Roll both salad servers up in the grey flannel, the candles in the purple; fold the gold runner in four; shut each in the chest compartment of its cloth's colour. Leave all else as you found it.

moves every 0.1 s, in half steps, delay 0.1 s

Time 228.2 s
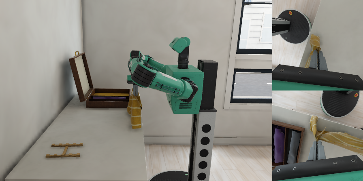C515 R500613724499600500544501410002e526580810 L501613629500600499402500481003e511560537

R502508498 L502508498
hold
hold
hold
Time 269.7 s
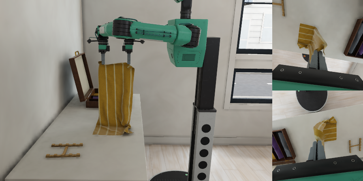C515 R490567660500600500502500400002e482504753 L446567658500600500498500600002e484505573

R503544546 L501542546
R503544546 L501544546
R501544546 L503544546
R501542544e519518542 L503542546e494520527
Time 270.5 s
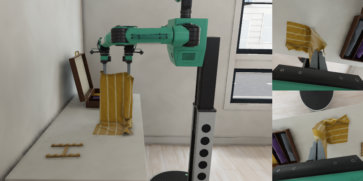C515 R489587681501600500502499400002e490515773 L446587679500600500498500600002e479516594

R501544544 L503544544
R501544544 L503544544
R503544542502502502500 L503542544
R503542542 L501542542
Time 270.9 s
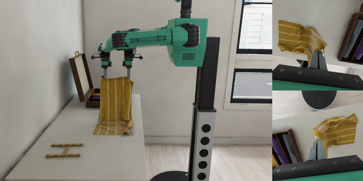C515 R489597691501600499502499400002e495520782 L446597690501600500498500600002e480523605

R502538540 L502540538
R501534534 L503534532e506520550
R502526526e516506522 L502524524
R503518518e510502513 L501516518
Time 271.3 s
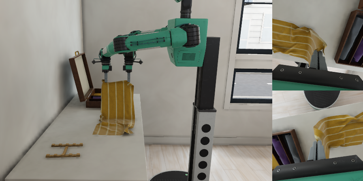C515 R489606701500600500501500400002e501525789 L446607699501600500498500600002e481528615

R501510508e505500507 L501508508
hold
hold
L504498497
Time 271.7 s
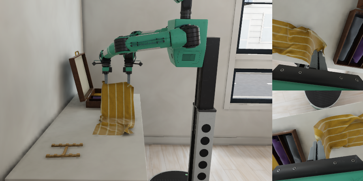C515 R489609703500600500501500400002e502525791 L446609702500600500498500600002e482530619

hold
hold
R503498495 L501498496
R503498493 L503498493
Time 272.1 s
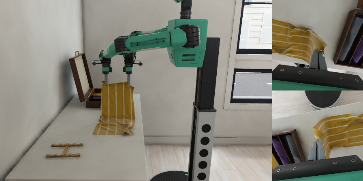C515 R489609703500600500501500400002e502525791 L446609702500600500498500600002e482530619

L503498493
hold
R502498498
hold
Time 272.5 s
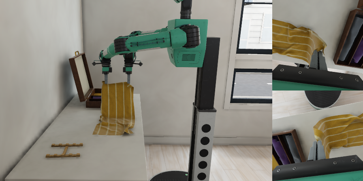C515 R489609703500600500501500400002e502525790 L446609701500600500498500600002e482530618

hold
hold
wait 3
Re502506502 Le499506504
R504496497e503508504 Le498510502
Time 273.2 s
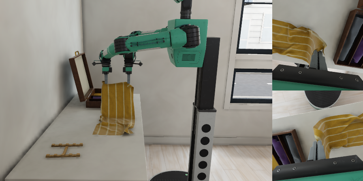C515 R489609703500600500501500400002e502525790 L446609701500600500498500600002e482530618

Re503508504 Le498514502
Re501506504 L502494498e500510502
Re501508504 Le499512504
Re501510504 Le498512502
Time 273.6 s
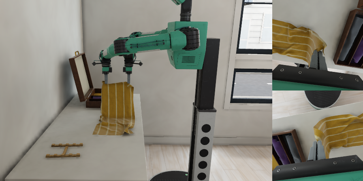C515 R489609703500600500501500400002e502527791 L446609701500600500498500600002e482532617

Re503514504 Le498516500
Re503514504 Le498516500
Re501514504 Le498516502
Re503514504 Le498516500
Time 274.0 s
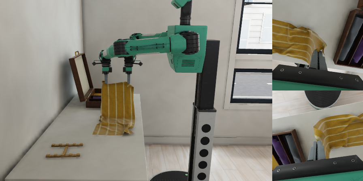C515 R489609703500600500501500400002e503529792 L446609701500600500498500600002e481534617

Re503516504 Le498518502
Re503516504 L504496497e498518502
R504496497500498500500e503516504 Le498518502
Re505518503 Le498520502
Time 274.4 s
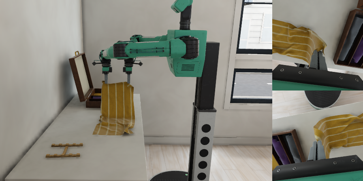C515 R489609703500600500501500400002e503533792 L446609701500600500498500600002e481537616

Re505522503 Le498520502
Re505522503 Le500522502
Re505522503 Le500526502
Re505522503 Le501524504
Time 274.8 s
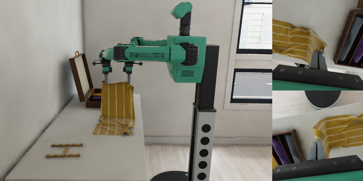C515 R489609703500600500502500400002e504537793 L446609701500600500498500600002e480541615

Re505524503 Le501524504
Re505524503 Le501524504
Re504524501 Le501524504
Re504524501 Le501524506
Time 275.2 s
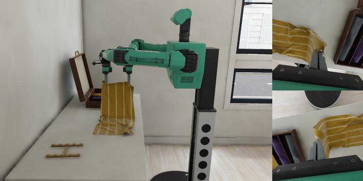C515 R489609703500600500502500400002e505542794 L446609701500600500498500600002e480546614

Re504524501 Le503524506
R504498497e504524501 L504498499e503526506
Re504526501 Le503526506
Re504526501 Le503524506
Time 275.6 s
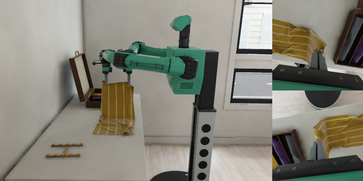C515 R489609703500600500502500400002e506547794 L446609701500600500498500600002e481551614

Re504524501 Le503524506
Re504524499 Le503524506
R504498497e504526499 Le503524508
Re504526499 Le503524508
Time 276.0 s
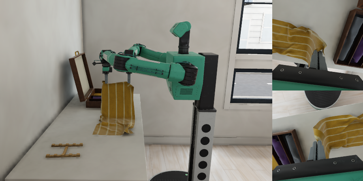C515 R489609703500600500502500400002e507552794 L446609701500600500498500600002e481556615

Re504526499 Le503524508
Re504524499 L504498497e505524507
R502500498500500500500e504522499 Le503522508
Re504522499 Le503520508
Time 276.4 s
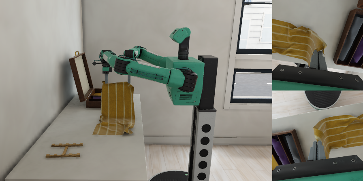C515 R489609703500600500502500400002e508557794 L446609701500600500498500600002e482560615

Re502520500 Le503518508
R504500499e502520500 Le503518508
Re502518500 Le503516508
Re502516498 Le503516508
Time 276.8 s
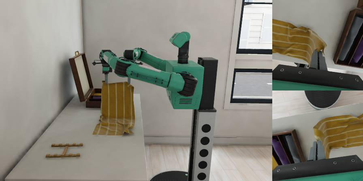C515 R489609703500600500502500400002e509561794 L446609701500600500498500600002e483564616

Re502514498 Le503514508
Re500514498 Le503512508
Re500512498 L504500497e503512506
Le501510506
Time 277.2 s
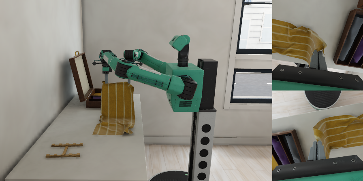C515 R489609703500600500501500400002e509564793 L446609701500600500498500600002e484566617

R504500497
Re498508500 Le501508506
hold
hold
